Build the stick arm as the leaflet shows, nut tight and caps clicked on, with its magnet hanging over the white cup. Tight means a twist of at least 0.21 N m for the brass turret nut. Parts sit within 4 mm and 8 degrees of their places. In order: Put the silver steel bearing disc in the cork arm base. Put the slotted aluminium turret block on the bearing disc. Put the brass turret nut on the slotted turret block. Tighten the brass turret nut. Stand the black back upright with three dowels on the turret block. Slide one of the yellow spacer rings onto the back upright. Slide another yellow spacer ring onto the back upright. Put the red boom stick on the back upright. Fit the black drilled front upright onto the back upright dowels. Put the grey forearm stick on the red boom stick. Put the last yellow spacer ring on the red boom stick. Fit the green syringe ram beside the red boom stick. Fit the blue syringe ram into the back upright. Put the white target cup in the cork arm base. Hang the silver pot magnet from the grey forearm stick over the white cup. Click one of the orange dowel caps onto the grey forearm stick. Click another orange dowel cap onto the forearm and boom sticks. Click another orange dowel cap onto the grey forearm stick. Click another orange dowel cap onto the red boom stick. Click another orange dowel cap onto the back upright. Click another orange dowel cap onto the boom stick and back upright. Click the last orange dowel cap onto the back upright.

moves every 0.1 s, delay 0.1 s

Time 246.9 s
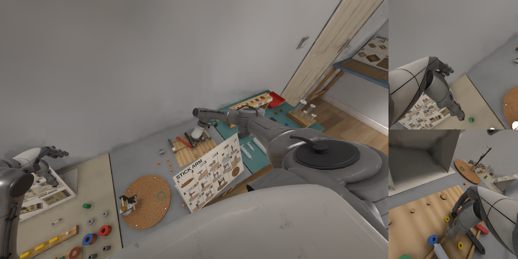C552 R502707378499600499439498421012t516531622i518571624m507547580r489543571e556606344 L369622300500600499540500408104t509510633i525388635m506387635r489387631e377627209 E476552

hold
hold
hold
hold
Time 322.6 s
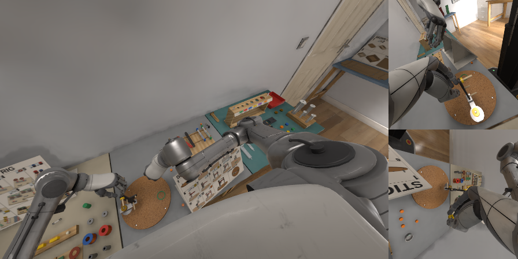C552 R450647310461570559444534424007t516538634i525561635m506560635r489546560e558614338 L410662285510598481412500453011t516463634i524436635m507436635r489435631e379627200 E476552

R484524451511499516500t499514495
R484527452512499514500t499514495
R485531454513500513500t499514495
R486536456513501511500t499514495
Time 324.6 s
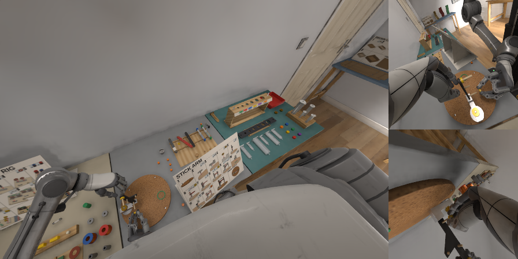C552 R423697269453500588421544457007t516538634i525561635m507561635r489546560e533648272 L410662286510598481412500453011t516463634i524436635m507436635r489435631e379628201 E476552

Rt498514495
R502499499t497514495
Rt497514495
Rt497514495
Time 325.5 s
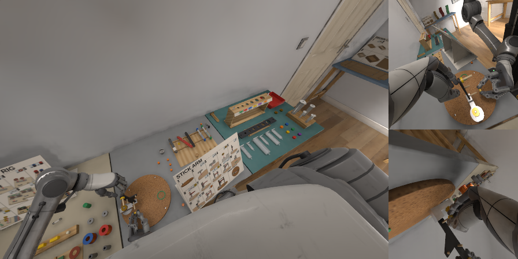C552 R423697269453500588421544457007t517538634i525561635m507561635r489546560e534648272 L410662286510598481412500453011t516463634i524436635m507436635r489435631e379628201 E476552

Rt497514495
R500500502t497514495
R498500505t497514496
R498500506t497514496
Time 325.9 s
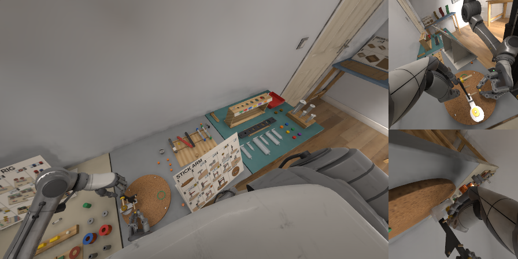C552 R423697270453500588421544457007t516538634i525561635m507560635r489546560e534648272 L410662286510598481412500453011t516463634i524436635m507436635r489435631e379628201 E476552

R498500506t497514496
R499500504t497514495
R500499502t497514495
R501500501t497514495
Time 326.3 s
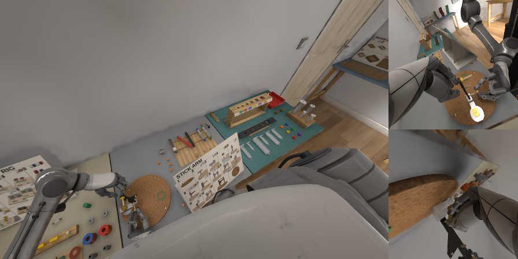C552 R422698272453500588421544457007t516538634i525561635m507560635r489546560e533648273 L410662286510598481412500453011t516463634i524436635m507436635r489435631e379628201 E476552

Rt497514495
R500500500t497514495
Rt497514495
R500498500t497514495m500495498
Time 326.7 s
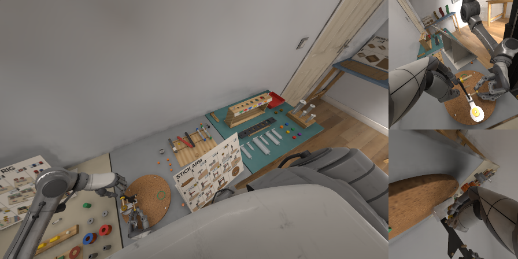C552 R421698272453500588421544457007t516538634i525561635m507560635r489546560e532648274 L410662286510598481412500453011t516463634i524436635m507436635r489435631e379628201 E476552

R500497500t497514495
R501497501t497514495
Rt497514496
R502500501501500500500t497514496
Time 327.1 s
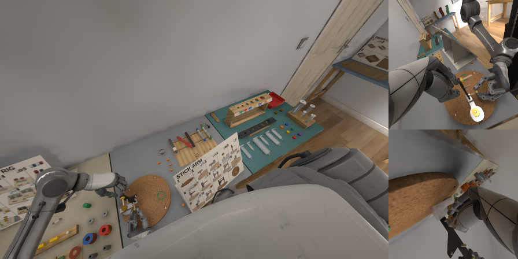C552 R421697273453500588421544457007t516538634i525561635m507561635r489546560e533648274 L410662286510598481412500453011t516463634i524436635m507436635r489435631e379628201 E476552

Rt497514496
R502500500t497514495
R501501500t497514495i499493498 Li501501500
Rt497514495
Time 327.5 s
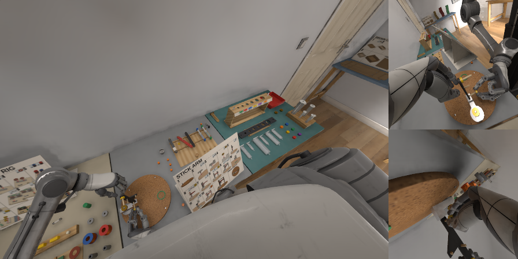C552 R421697273453500588421544458007t516538634i525561635m507561636r489546560e533648274 L410662286510598481412500453011t516463634i524436635m507436635r489435631e379628201 E476552

R500500501t497514495
Rt497514495
R501499501t497514495
Rt497514495 Li499499500
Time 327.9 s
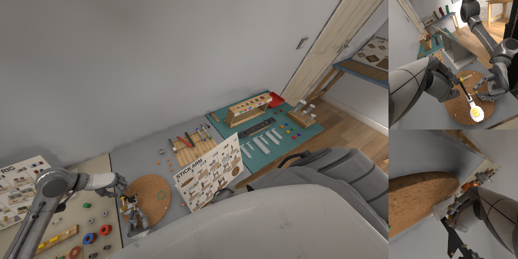C552 R421697273453500588421544458007t516538634i526561636m507561635r489546560e532648274 L410662286510598481412500453010t516463634i525436635m507436635r489435631e379628202 E476552

Rt497514495
Rt497514495
Rt497514495
Rt497513495m499494497
Rt497513495
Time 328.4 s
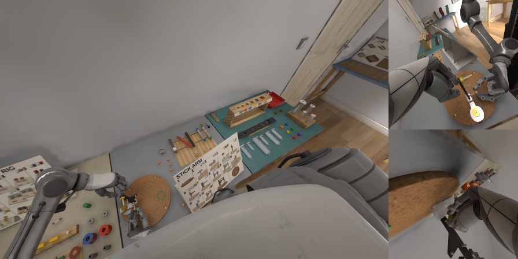C552 R421697273453500588421544458007t517538634i526561636m507561636r489546560e532648274 L410662286510598481412500453011t516463634i524436635m507436635r489435631e379628202 E476552

R501500501t497513496
R499500503t497513496
R497499506t497513496i498493497
R497499509t497514496
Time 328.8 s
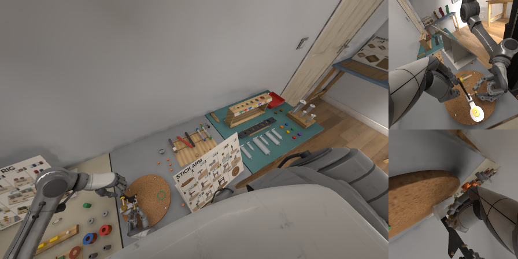C552 R420697274453500588421544458007t516538634i526560636m506560635r489546560e532648274 L410662286510598481412500453011t516463634i524436635m507436635r489435631e379628202 E476552

R497499508t497511497i499495498m500496499
R498499505t499503499i500498500m500499500
Rt500499500i500500501m500500499
Ri500501500m500500499
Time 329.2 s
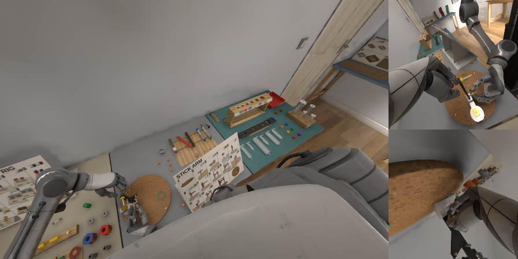C552 R419697277453500588421544458008t516537634i527561636m506561636r489546560e531647276 L410662286510598481412500453011t516463634i524436635m507436635r489435631e379628201 E476552

Rt500499500m500501500
Rt500499500i500501499m500501500
Rt500497500i500503500m500503500
Rt499493500i500509500m500509500r500499503
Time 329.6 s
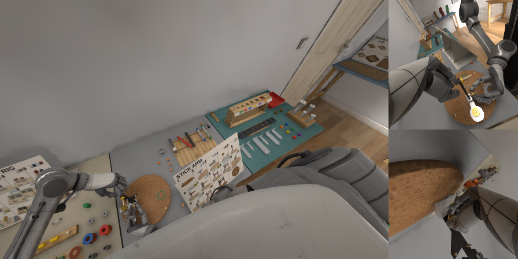C552 R419697277453500588421544458012t516535634i526563636m506563635r489546560e531647276 L410662286510598481412500453011t516463634i524436635m507436635r489435631e379628201 E476552

Rt499494500i499508500m500509500r500498506
Rt499497500m500505500r500497507
Rr500498507
Rt500501500r500499505
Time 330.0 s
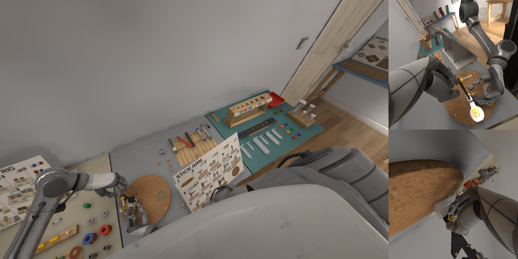C552 R419697277453500588421544458025t515530634i526571636m506571635r489543566e531647276 L410662286510598481412500453011t516463634i524436635m507436635r489435631e379628201 E476552

R502499498r500500504
R504499494
R507499490
R507495492
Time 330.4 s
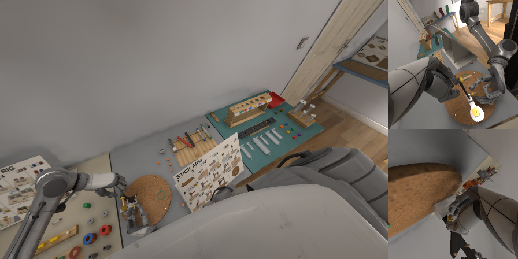C552 R420697275453500588421544458024t515530634i526571636m506571635r489543571e531647275 L410662286510598481412500453011t516463634i524436635m507436635r489435631e379628201 E476552

R505490496
R504490500
R502491502
R500494504
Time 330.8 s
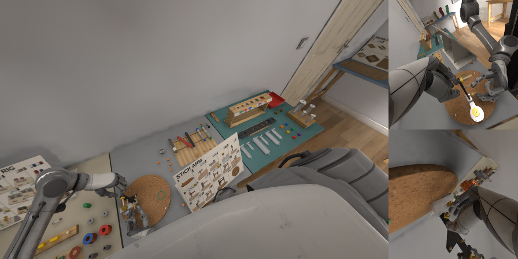C552 R422694274453500588421544458024t515530634i526571636m506571635r489543571e534648275 L410662286510598481412500453011t516463634i524436635m507436635r489435631e379628201 E476552

R498498506
R497499506i500499500
R497499506
R498499506
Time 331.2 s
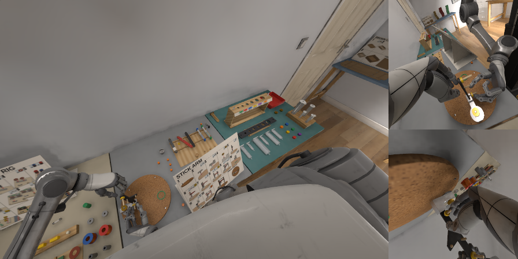C552 R420693276453500588421544458024t515530634i526571636m506571635r489543571e534648276 L410662286510598481412500453011t516463634i524436635m507436635r489435631e379628201 E476552

R498499506
Ri500499499
R502499499
R506499491i500498499
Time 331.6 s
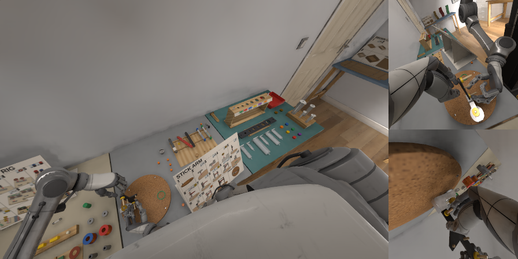C552 R419693278453500588421544458024t515530634i526571635m506571635r489543571e533647277 L410662286510598481412500453011t516463634i524436635m507436635r489435631e379628201 E476552

R511499483i500498500
R513499478
R512499479
R508499487
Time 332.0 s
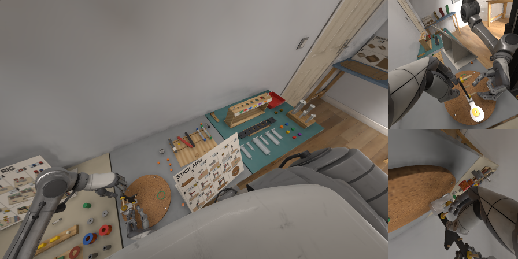C552 R423693271453500588421544458024t515530634i526570635m506571635r489543571e536648274 L410662286510598481412500453011t516463634i524436635m507436635r489435631e379628201 E476552

Ri500501500
hold
hold
hold
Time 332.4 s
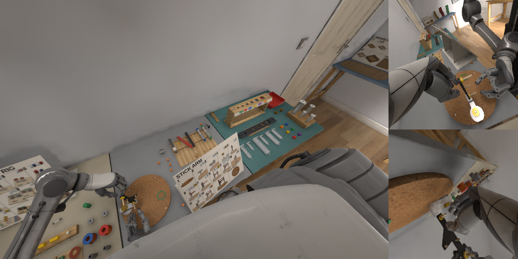C552 R424693269453500588421544458024t515530634i526570635m506571635r489543571e537649272 L410662286510598481412500453011t516463634i524436635m507436635r489435631e379628201 E476552

hold
R510493489500497499500e509501503 L498494512500501500500
R519485482500493497500e522501507 L496488525500502500500
R524471488500489497500e534499519 L506475525500504500500
R525458499500485498500e539496532 L519462519500506500500
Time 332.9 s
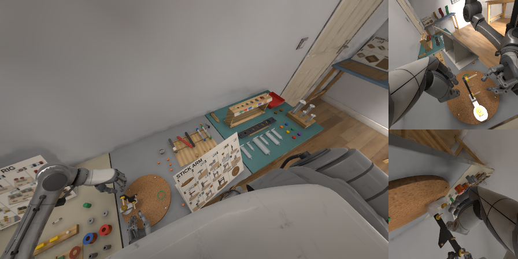C552 R428690266449501586424546454024t515530634i526570635m506571635r489543571e542649274 L409660292510598481411500454011t516463634i524436635m507436635r489435631e378627208 E476552

R524452507499484499500e537492541 L524458514500506500500
R522450511499484499500e531487546 L522462511500506500500
R519450514499485499500e523482551 L513477506
R517450518499485499500e517477556 L505492502
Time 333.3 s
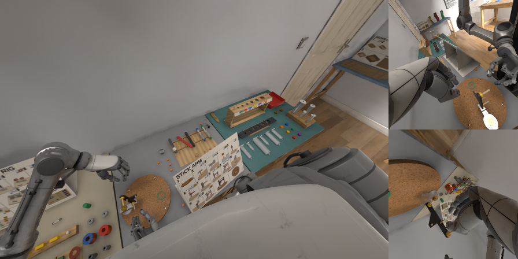C552 R436672266430505572438547437024t515530634i526570635m506571635r489543571e557646289 L417644298508598480407500462011t516463634i524436635m507436635r489435631e374625221 E476552

R515452522500485498500e510470564 L501499499
R513454527502485496500
R511457532503484495500
R509461538504485493500
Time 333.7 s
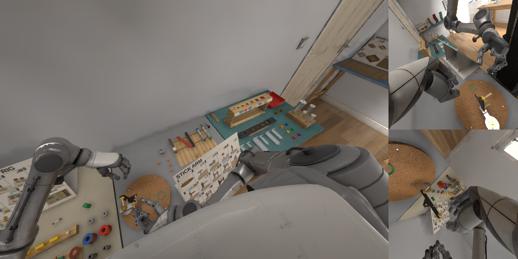C552 R443649276415510551459550423024t515530634i526570635m506571635r489543571e562627324 L418642298508598480407500463011t516463634i524436635m507436635r489435631e374624223 E476552

R506467542506486491500
R502473544508487490500
R499479545508488490500
R498483545509488489500
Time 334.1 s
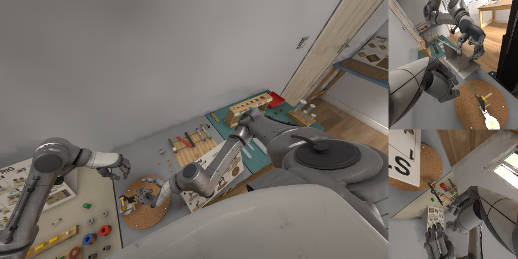C552 R445638290408516536480559422024t515530634i526570635m506571635r489543571e559603345 L418642298508598480407500463011t516463634i524436635m507436635r489435631e374624222 E476552

R500486545510489488500
R504488544510490488500
R508489541510491488500
R513491537511491488500
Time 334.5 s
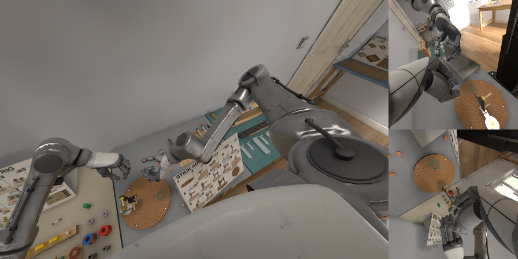C552 R446633308407528523503571429024t515530634i526570635m506571635r489543571e554567360 L418642298508598480407500463011t516463634i524436635m507436635r489435631e374624222 E476552

R520495533512492487500
R527497529512493487500
R533500524512493487500
R536502520512493487500
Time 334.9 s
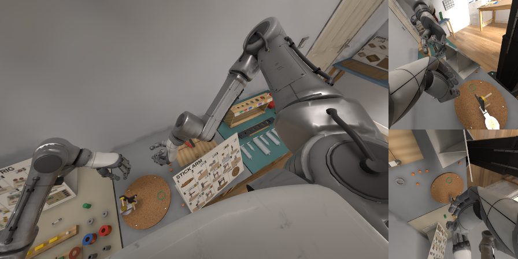C552 R456631323411542517527579445024t515530634i526570635m506571635r489543571e550532360 L418642298508598480407500463011t516463634i524436635m507436635r489435631e374624222 E476552

R533503517512493487500
R527502514511493488500
R515501508507495492500
R505500503
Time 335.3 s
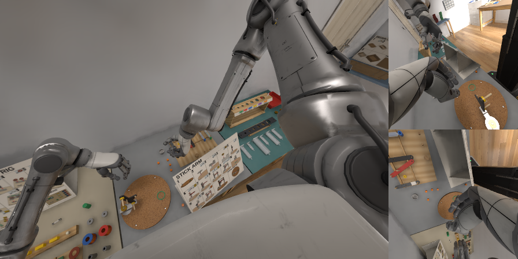C552 R468633329416552515543581460024t515530634i526570635m506571635r489543571e545519357 L418642298508598480407500463011t516463634i524436635m507436635r489435631e374624222 E476552

R501500501
hold
hold
hold
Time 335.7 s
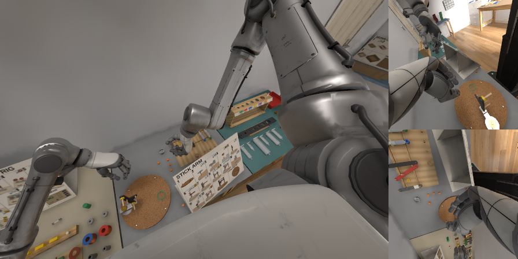C552 R469633330417555515546580463024t515530634i526570635m506571635r489543571e543517356 L418642298508598480407500463011t516463634i524436635m507436635r489435631e374624222 E476552

B500500505
B499501519
B497502537
B495502550
